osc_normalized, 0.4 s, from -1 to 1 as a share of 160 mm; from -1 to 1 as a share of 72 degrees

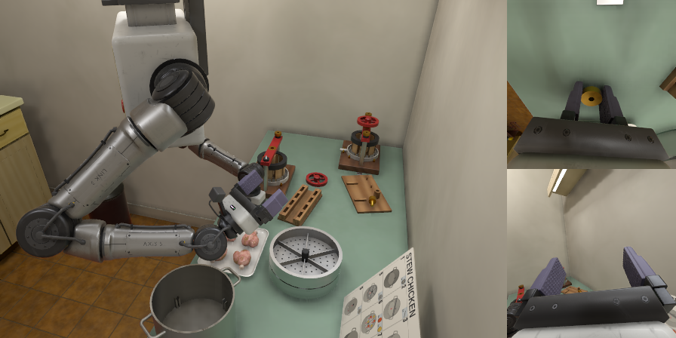R 199 -324 1256, 82 28 49, 28 -96 9, 94. L 268 97 834, 0 1 -100, 73 -68 -1, 29. Base. Camera -6 -991 1757, 21 81 -54, 97 -25 0

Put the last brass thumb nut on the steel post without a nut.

[0.000, 0.000, 0.000, 0.000, 0.000, 0.000, -1.00, 0.026, 0.032, 0.396, 0.000, 0.000, 0.000, 0.99, 0.000, 0.000, 0.000]
